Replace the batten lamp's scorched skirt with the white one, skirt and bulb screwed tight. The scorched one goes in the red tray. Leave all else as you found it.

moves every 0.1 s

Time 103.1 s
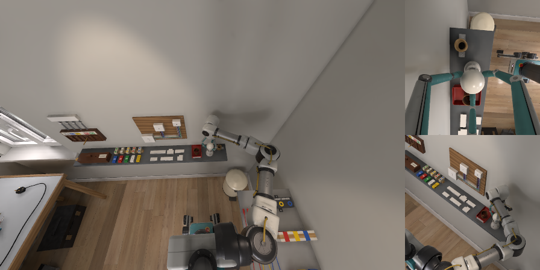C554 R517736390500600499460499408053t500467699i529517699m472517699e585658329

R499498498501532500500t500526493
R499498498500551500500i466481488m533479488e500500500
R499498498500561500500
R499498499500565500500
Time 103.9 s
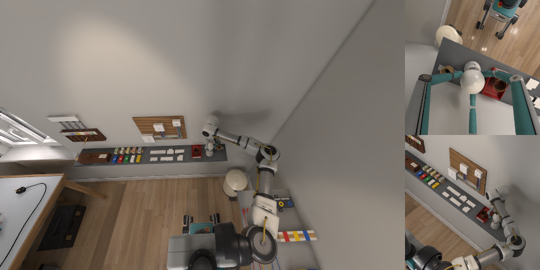C554 R517736390500600500400500507053t500467698i529516699m472517699e585659329

R499498499500567500500
R499498499500567499500
R499498499500567499500
R499498499500566500500e499500501
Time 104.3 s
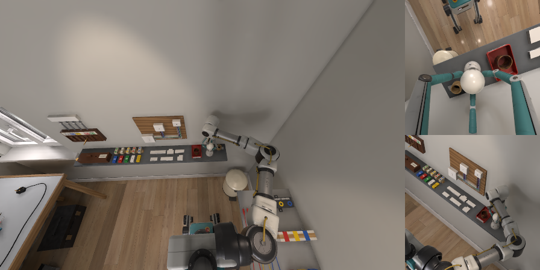C554 R517737390500600500434500575053t500467698i529516699m472517699e585659329

R499498499500566500500
R499498499500566500500
R499498499500566500500e500500500
R499498499500567500500i465482488
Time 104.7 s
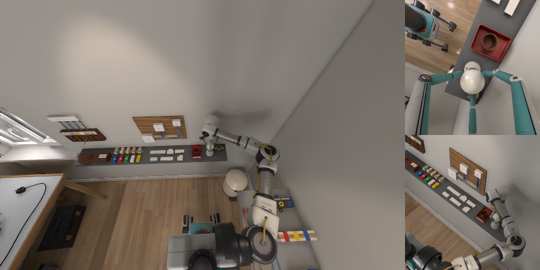C554 R517736390500600500514500599053t500467698i528516699m472517699e585659329

R499498499500567500500
R499498499500567500500e500501500
R499498499500566500500
R499498499500566500500
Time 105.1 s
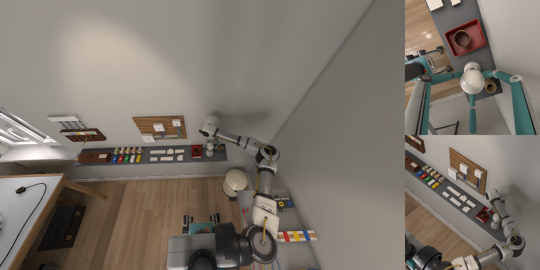C554 R517736390500600500579500561053t500467698i528517699m472517699e585659329

R499498499500566500500e501500499
R499498499500555500500
R499498499500534500500t500525494i466482488m534480488
hold
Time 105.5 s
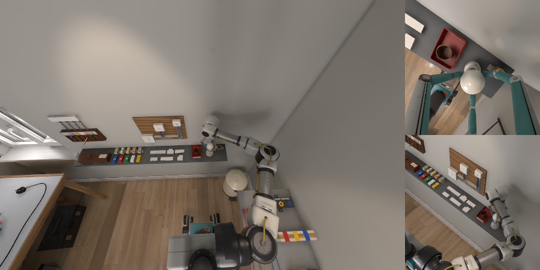C554 R517737390500600500599500510053t500467699i528517699m472517699e585659329

R499498499500505500500
hold
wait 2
R500497499t500519496i474486492m526485492
R500496499500499500500t500506499i491495498m509495498
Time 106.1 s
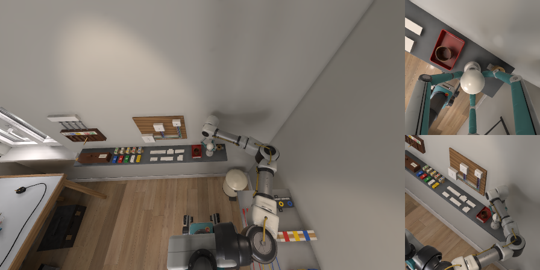C554 R517737390500600500600500506053t500467699i528517699m471517699e585659329

R499496499500497500500t500499500i501500500m499500500
R499496498500491500500t500499500i501501500m499501500
R499497498500473500500t500499500i501501500m499501500
R499498498500454500500t500499500i502501500m499501500
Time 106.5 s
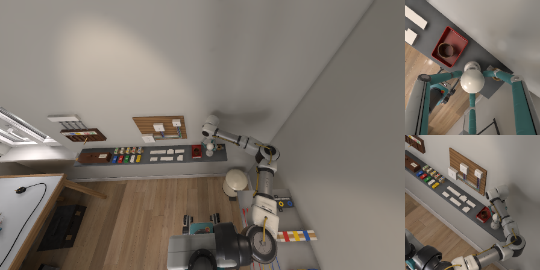C554 R517736390500600500597500524059t500464699i530519699m469518700e585659329

R499499499500440500500t500496500i504502500m497503500e500500500
R499500499500434500500t500495500i504501500m497502500
R499499499500432500500t500497500
R499499498500431500500e500499500
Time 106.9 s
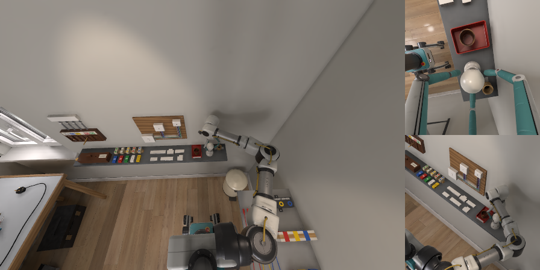C554 R517736390500600500554500584066t500460699i534520699m466520700e585659329

R499499498500431500500
R499499499500431500500
R499500499500432500500e501500499
R499499499500432500500
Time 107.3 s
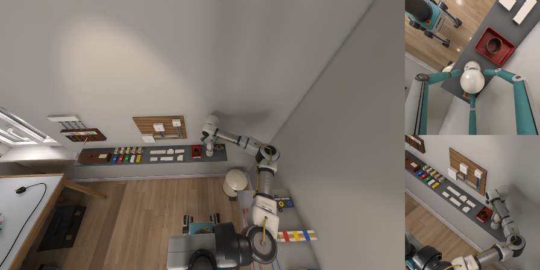C554 R517736390500600500487500599067t500460699i534520699m466520700e585659329

R499499499500432500500
R499499498500431500500e500500500
R499499499500431500500
R499499499500431500500
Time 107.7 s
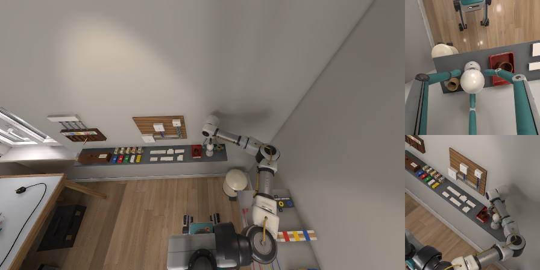C554 R517736390500600500414500552067t500460699i534520699m466520700e585659329

R499499499500432500500e498500501
R499499499501432500500
R499499499501432500500
R499499498501431500500e501499500
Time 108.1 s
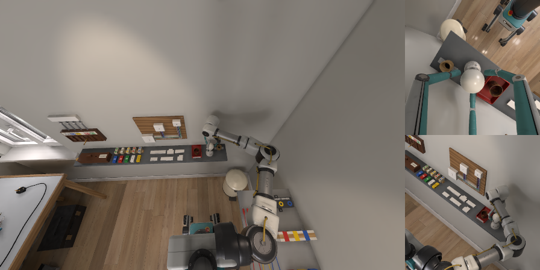C554 R517737391500600500401500485067t500460699i534520699m466520700e585659329

R499499498500431499500
R499498499500431499500
R499499499500432500500
R499499499500435500500e501500499
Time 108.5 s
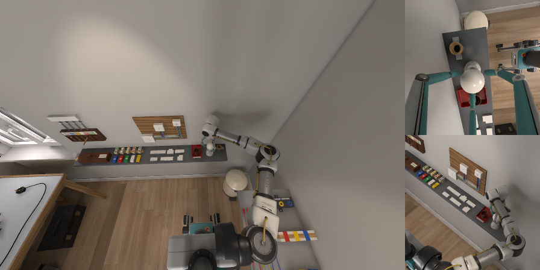C554 R517736390500600500450500413067t500460699i534520699m466520700e585658329

R499499499500454500500
R499498499500475500500
hold
R499499499
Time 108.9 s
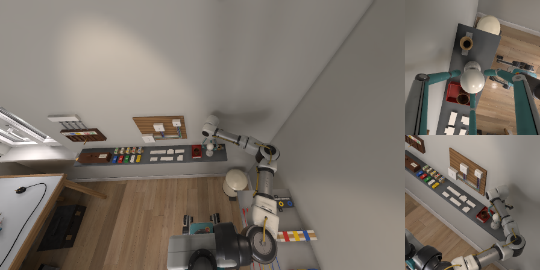C554 R517736390500600500479500402067t500460699i534520699m466520700e585658329

hold
hold
Rt500504501i496498500m504497500
hold
Rt500505500i496497500m504497500
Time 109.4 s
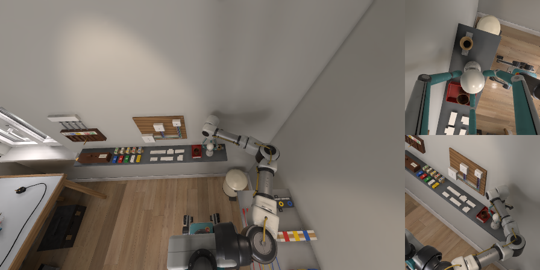C554 R517737390500600500479500402059t500464700i531518699m469518700e585658329

Rt500506500i496497500m505497500
Ri500499500m501500500
Rt500505499i493496499m507496498
Rt500515496i480489495m520488494
Rt500524492i468482489m532481489
R499498498500511500500t500526492i466481488m534480488
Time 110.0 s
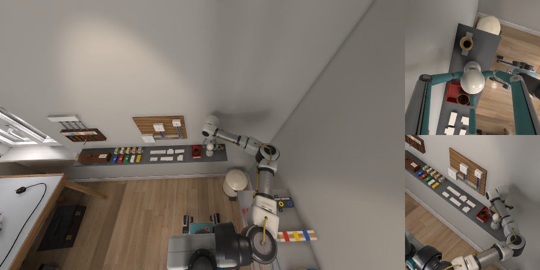C554 R517737390500600499479499402053t500468699i529517699m471517699e585658329

R499498498501531500500
R499498498501550500500
R499498498500561500500e499500501
R499498498500565500500
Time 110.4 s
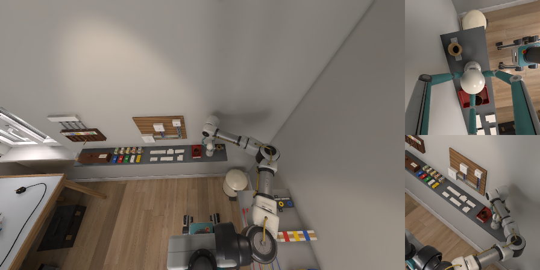C554 R517737390500600500431499428053t500468699i529517699m472517699e585659329

R499498499500566500500
R499498498500566499500e498500501
R499498498500565499500
R498498499500565499500
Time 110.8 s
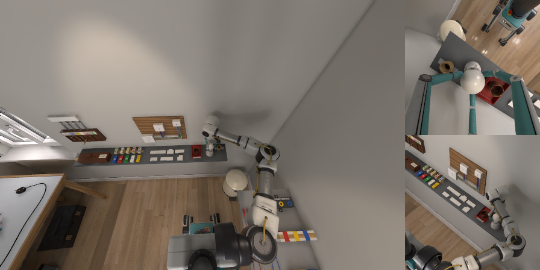C554 R517737390500600500400500496053t500468698i529517699m472517699e585659329

R498498499500566500500e501501499
R499498499500566500500
R499498499500566500500
R498498499500566499500e499500500
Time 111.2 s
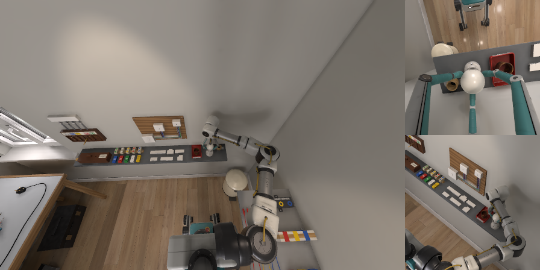C554 R517737390500600500425500566053t500468699i529517699m472517699e585659329

R498498499500566500500
R498498499500566500500
R499498499500565500500e500500500
R499498499500565500500
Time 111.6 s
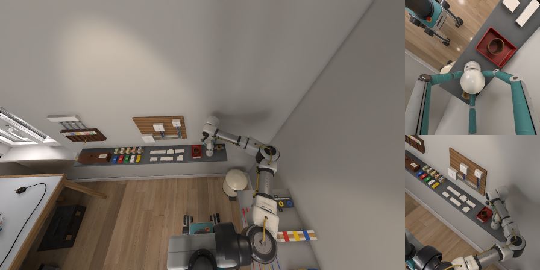C554 R516737390500600500492500600053t500468699i529517699m472517699e585660329

R499498499500566500500
R499498499500566500500e500502500
R499498499500566500500
R499498499500562500500e500499500
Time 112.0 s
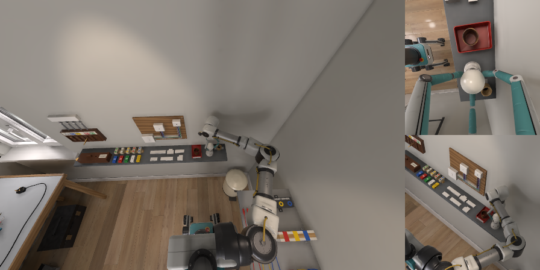C554 R517737390500600500555500583053t500468699i529517699m472517699e585660329

R499498499500557500500
R499498499500548500500
R499498500500538500500i464485488m531478488
R499498500500527500500i463487488m529477489
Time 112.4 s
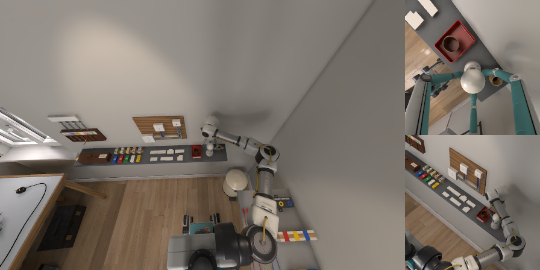C554 R517737390500600500592500539053t500468699i531514699m474519699e585660329

hold
Ri461490488m526473489
Ri460492488m525470489
Ri459493487m524469488
Ri459494487m524468488
Rt500519495i472490492m522482492
R499497500500503501500t500506499i489498498m507492498
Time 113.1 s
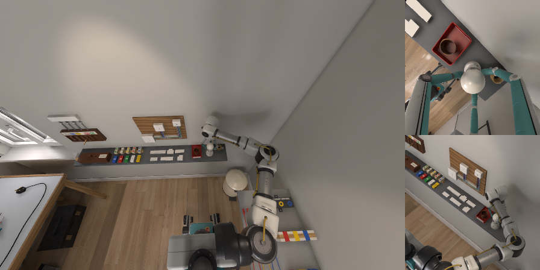C554 R517737390501600500596499528053t500468698i532512699m476521699e585660329

R499496500t500499500i500501500m499500500
R499496500t500499500i501501500m499500500
R499494499500501500500t500499500i502502500m499500500
R499488498t500499500i502502500m499500500
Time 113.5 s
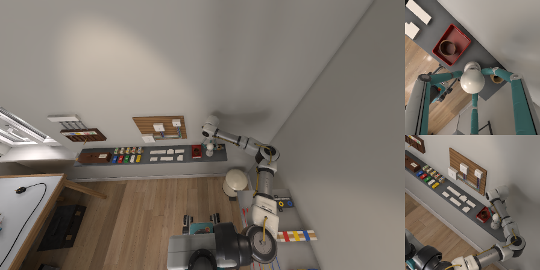C554 R517737390500600500597500526058t500465699i534512699m473523699e585660329

R499481498t500495500i504504500m494501500
R499471498t500487500i507508500m486503500e502485499
R500464496502499500500t500484500i511510500m484504500e505481498
R501461488507496500500t500483501i513511501m484505500
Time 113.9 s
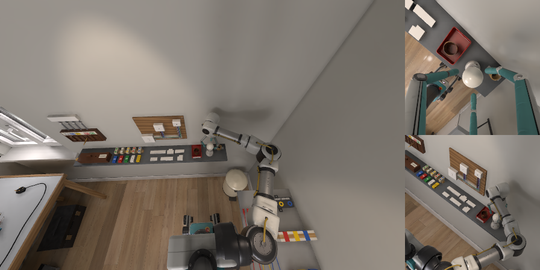C554 R517728390500600501596500526082t500452699i542521699m460526700e586655328

R503463479513494501500i510508500m489504500
R505471471518491501500
R506478468520490502500
R505484467520490502500i500501500m499500500
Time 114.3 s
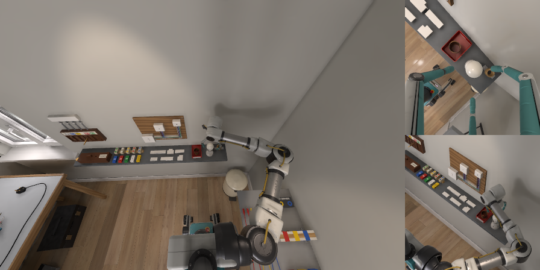C554 R518718384498598519594496534105t500442700i551529699m449530700e598652323

R504486467520490502500
R504487467520490502500
R504488468519490501500e535505473
R502491477513493501500e525504480
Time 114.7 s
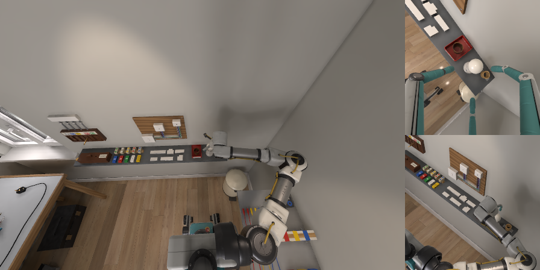C554 R519714376493592538590489542105t500441700i551529699m449530700e611653314

Re513501489
R498498496
R498499499500499500500
hold
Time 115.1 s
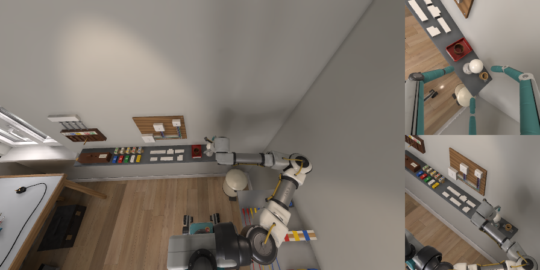C554 R519712372490588546588486546105t500441700i551529699m449530700e613654312

hold
hold
hold
hold
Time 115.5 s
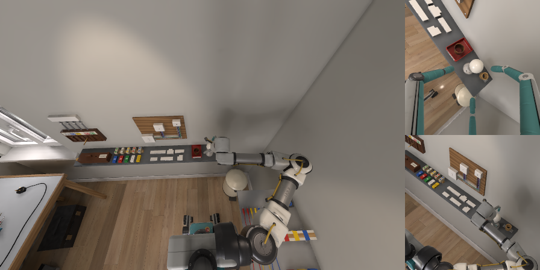C554 R519712372490588546588486546105t500441700i551529699m449530700e613654312

hold
hold
hold
hold
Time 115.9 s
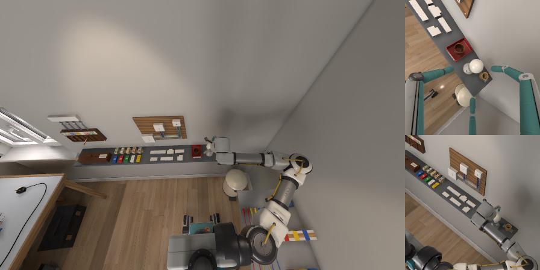C554 R520712372490588546588486546105t500441700i551529699m449530700e613654312

done
